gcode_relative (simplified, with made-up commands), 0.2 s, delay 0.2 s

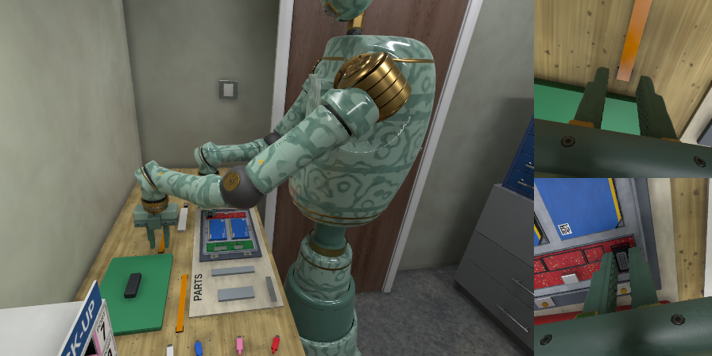R 412 -60 36, -1 0 -100, 97 23 -1, 13. L 518 125 31, 0 0 -100, -97 -23 0, 28. Base. Camera 215 784 549, 1 -92 -40, -100 -3 6

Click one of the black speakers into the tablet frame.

T1 G91 G1 X0.0 Y0.0 Z0.0 A0.1 B-0.2 C0.1 S6.8
